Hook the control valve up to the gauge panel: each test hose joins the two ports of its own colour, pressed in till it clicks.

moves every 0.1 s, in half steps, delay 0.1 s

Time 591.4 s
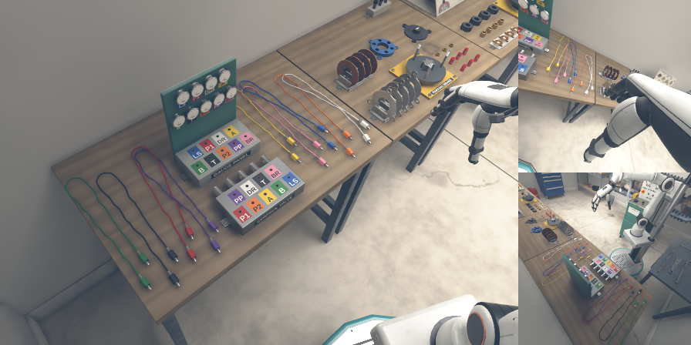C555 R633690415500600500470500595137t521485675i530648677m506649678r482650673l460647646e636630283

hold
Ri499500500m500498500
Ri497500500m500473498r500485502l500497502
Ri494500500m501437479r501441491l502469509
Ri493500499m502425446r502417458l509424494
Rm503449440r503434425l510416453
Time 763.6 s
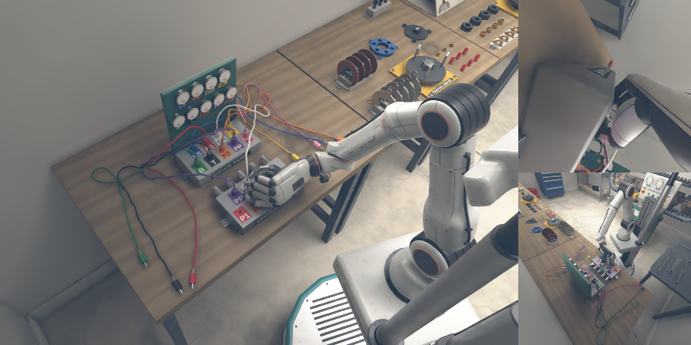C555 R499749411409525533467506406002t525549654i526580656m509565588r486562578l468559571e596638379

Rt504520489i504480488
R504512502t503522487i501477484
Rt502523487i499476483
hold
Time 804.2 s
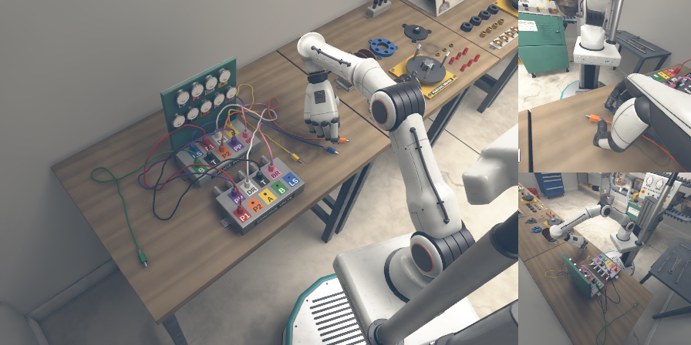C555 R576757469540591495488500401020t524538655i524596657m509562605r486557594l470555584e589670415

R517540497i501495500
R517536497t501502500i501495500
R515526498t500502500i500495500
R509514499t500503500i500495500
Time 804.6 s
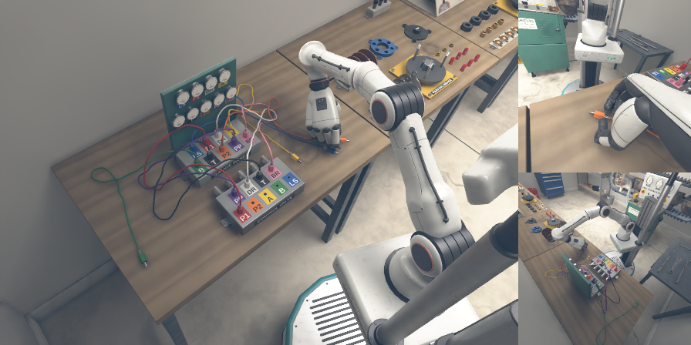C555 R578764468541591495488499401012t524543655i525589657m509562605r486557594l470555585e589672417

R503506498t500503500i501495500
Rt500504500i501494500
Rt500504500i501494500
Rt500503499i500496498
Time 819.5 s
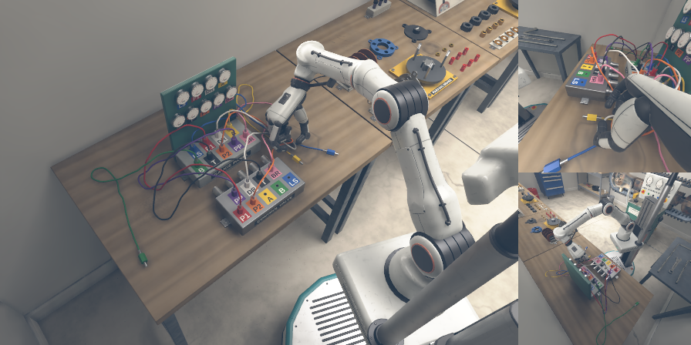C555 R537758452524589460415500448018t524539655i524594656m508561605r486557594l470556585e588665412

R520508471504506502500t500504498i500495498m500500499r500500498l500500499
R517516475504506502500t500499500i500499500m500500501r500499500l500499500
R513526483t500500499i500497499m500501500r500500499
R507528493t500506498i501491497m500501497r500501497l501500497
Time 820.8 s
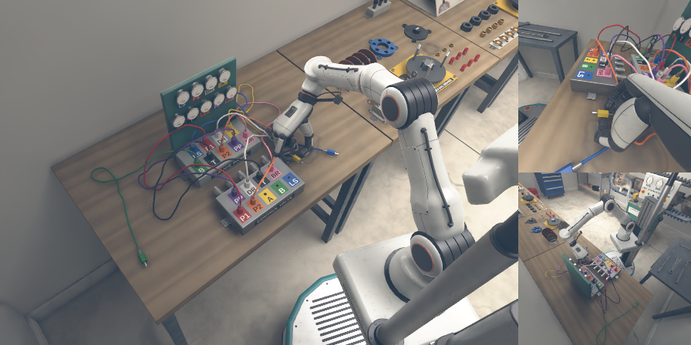C555 R541767447520590461412499452013t524543654i524591657m509562607r486557594l469555585e591661410

Ri501495500
Ri501494499
R504500495502498499500i501494499
Rt500502499i501495498m500500499r500500499l501500499
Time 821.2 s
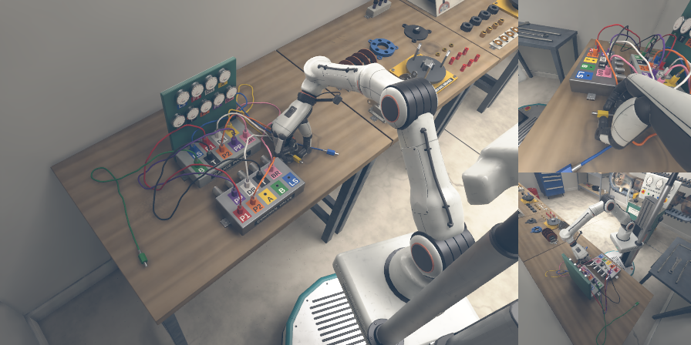C555 R541767447520590461412499453005t525548655i525586657m509562606r486557594l469555585e591661410

Rt502513494i503486493m500500496r500500496l501501497
R502502496t502521490i504480489m500499495r500500496l501501496
Rt502518492i503483491m500500495r500500496l501501496
Rt502518492i503484492m500500495r500500496l501501496
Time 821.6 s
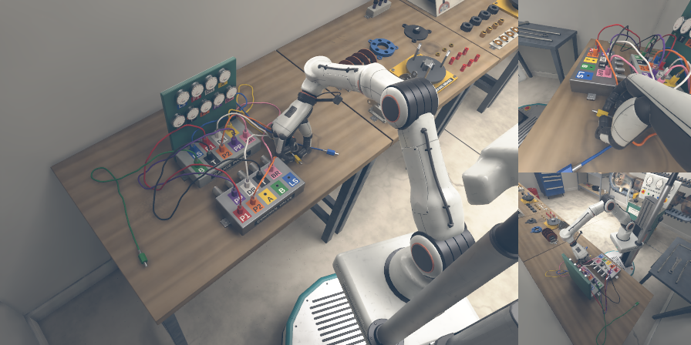C555 R541767447520590461412499453000t525550654i527581655m509561601r486557590l470556581e591661409

R502502496t502519491i503483491m500500496r500500496
Rt502520490i503482490m500500496r500501496l500501497
Rt502521489i502481489m500500496r500501496l500501497
hold
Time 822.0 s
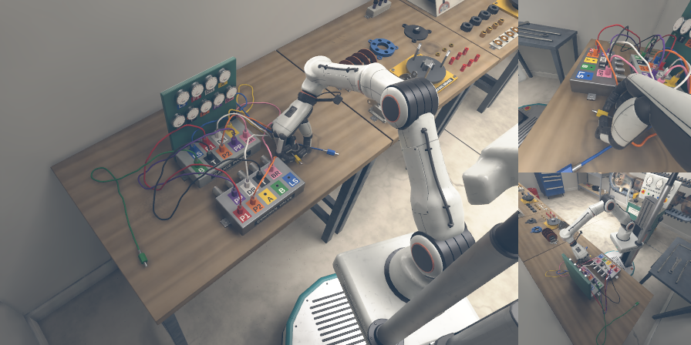C555 R541767447520590461412499452000t525550654i526581655m509562596r486558585l470558577e591661409

Rt502522489i504480489m500501497r499501497l500501498
hold
Rt502524488i504479488m500501497r499502498l500501498
hold
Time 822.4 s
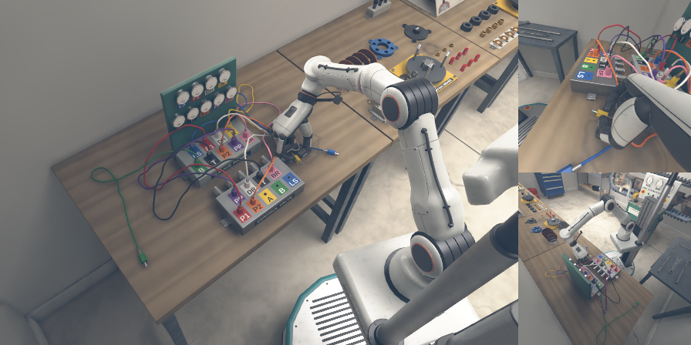C555 R541767447520590461412499452000t525550655i526580656m509563592r486559582l469559574e591661409

Rt503525487i505478487r500502498
hold
R504502495t503526486i505477486m500501499
R505498492
R507488489
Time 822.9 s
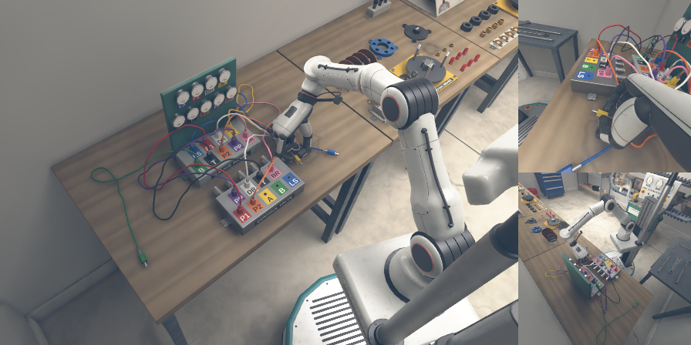C555 R541766447520590461412499452001t525550655i526581656m509564590r486561580l469559573e591661409

R509474485500498500500
R512456478506496506500t503527486i505476485l500500499
R515442472511492514500
R523434462519488526500t502523488i504478487m500500499r500501498
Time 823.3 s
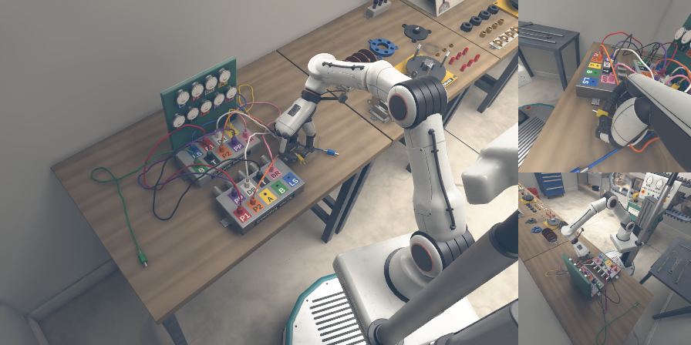C555 R543760443518592464413498451000t525551655i526581657m509564589r486561580l469559572e593656405

R529434451524484535500t501519490i503481489m500500498l500501499
R531436440528482541500i503481489
R528442435530480545500t502522488i499479487l501500500
R516452431530480547500t505524486i498478486m500500501
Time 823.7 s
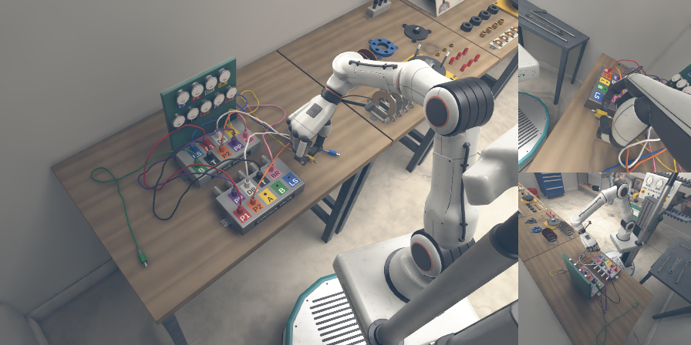C555 R547748435499598481420488441000t523551655i533580657m509564588r486562579l468560571e603640387

R501464426530480547500t506526485i504474482r499500500
R482474422530478545500
R468480419530478545500
R462486417530478547500
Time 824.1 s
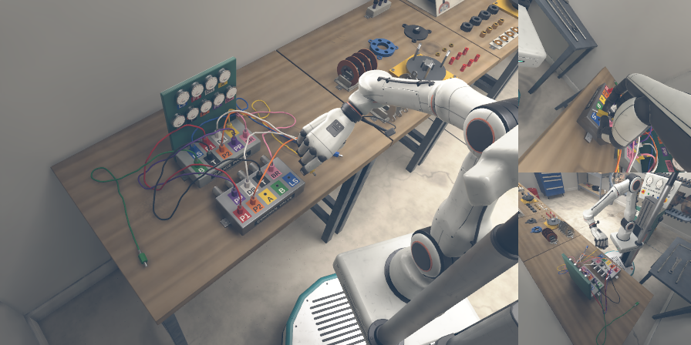C555 R544739418462592505439479423000t522551655i527581658m509564589r485561579l469560572e612631364

R463488419531478549500
R462486425531478549500
R460486436530478547500
R452488461530478547500
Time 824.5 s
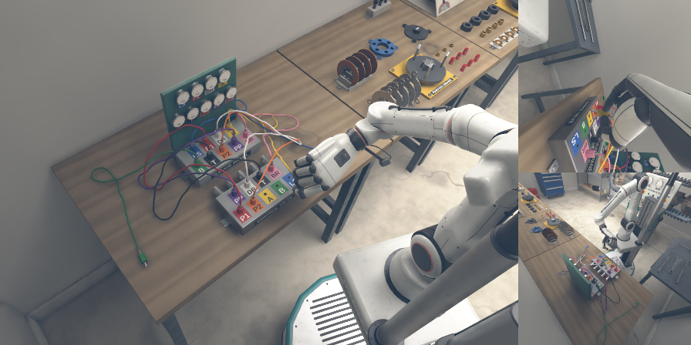C555 R534736402431571517460482410000t522551655i527581658m509564589r485561579l469560572e617629349

R444492490530478547500t505525486
R441498518528480544500
R440504533523482537500
R451512531514488526500
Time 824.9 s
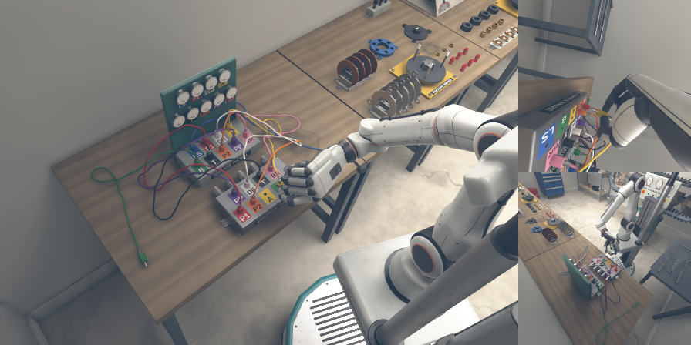C555 R521733401410540517478493403000t522551655i527581658m509564589r485561579l469560572e614629356

R461518520509494518500
R476518510505498508500t504525486i505473481
R489514505
R496504500
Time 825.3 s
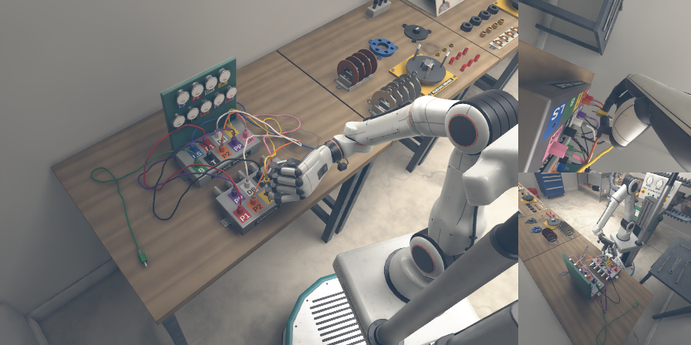C555 R513736405406530515483497401000t522551655i526581658m509564589r485561579l469560572e607633370

R500500500500500500500t504521489i505476484m500500499
Rt503517492i504480487m500501498r500501498l500501499
Rt502513494i504483489
R502502499t501511495i503485490r500501499
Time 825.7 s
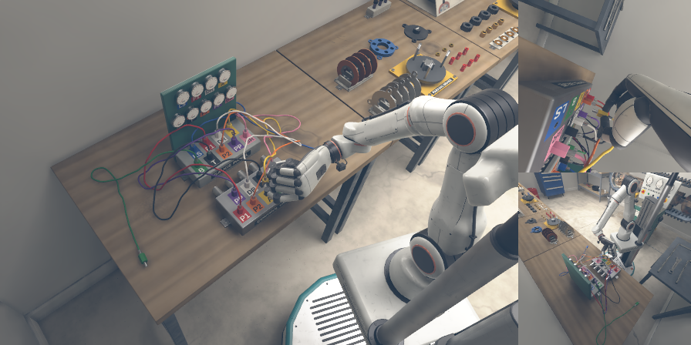C555 R512737405406530515483497401000t521551655i526581658m509565587r485562578l468560571e606633371

R503514498501500502500i501486491m500499501l501499501
R503530498i499487492r500500501
R503536501500500504500
R503534501
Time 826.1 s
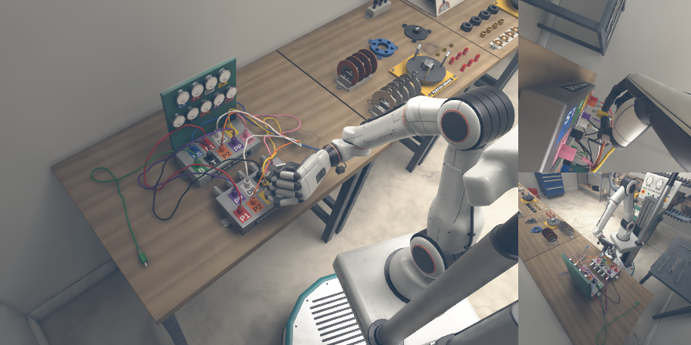C555 R513741404405528515483497401000t521551655i528580657m509564588r486562578l468560571e605634374

R503520501501500502500
Rt502513494i502485490m500500501
Rt502511495i502486491
R502498499t501511495
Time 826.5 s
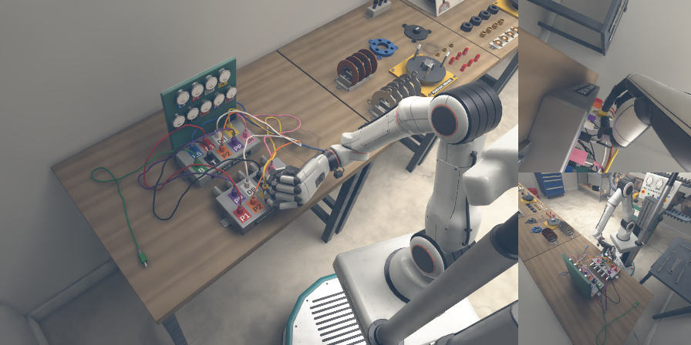C555 R513745405405527515484498401000t521551655i528580657m509564588r486562579l468560571e602637379

R502498499499500498500
R499498498496500493500
R496496500491500489500
R493496500488502489500
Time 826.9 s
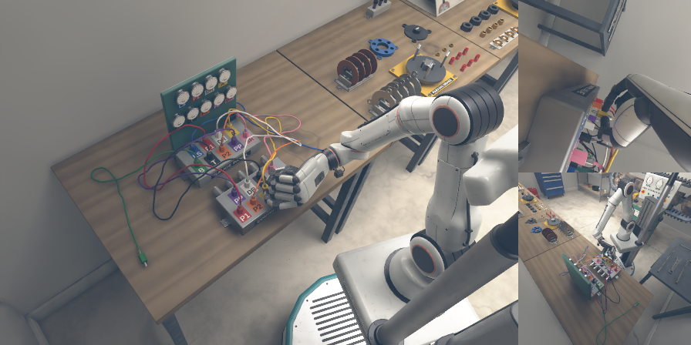C555 R512745405406529515483496401000t521551655i528580657m509564589r486562579l468560571e602636378

R496498500488502489500
R498498501493502493500
R500498500
hold
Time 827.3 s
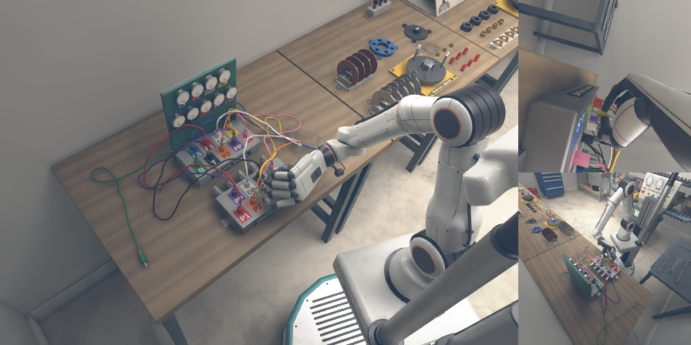C555 R511745405408538514482490402000t521551655i528580657m509564589r486562579l468560571e602636377

hold
R503506501497500502500
R504512500495500503500
R513514499495500503500
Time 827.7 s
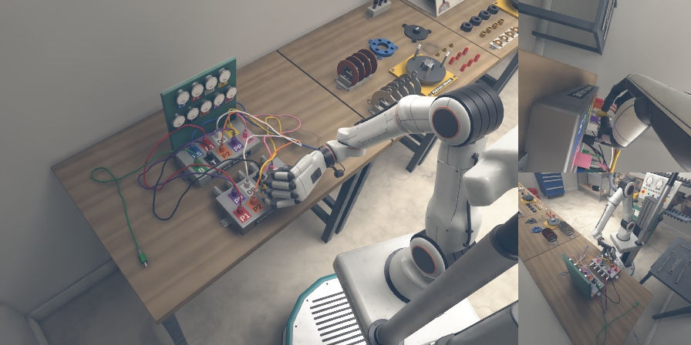C555 R511746405408537513481489402000t521551655i528580657m509564589r486562579l468560571e602636378

R521510496
R518510496t502512495i501485490r500499500
R510510496t504515494i501482489l501500501
R506508499t506518492i502480487
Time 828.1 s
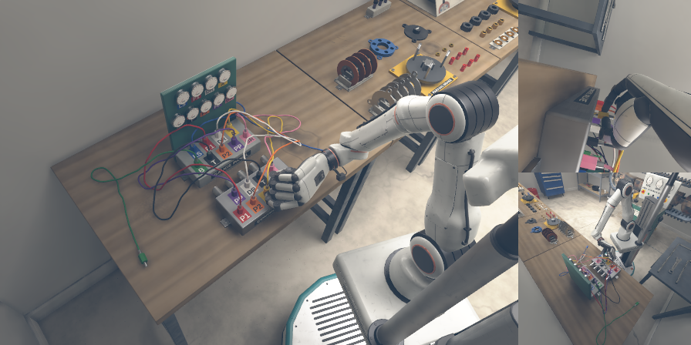C555 R514748404408536513482487403000t517551655i528580657m509564589r486561579l468560572e602637381

R504506500t507520490i501478485
Rt508523488i502476483
Rt509525487i505473481
hold
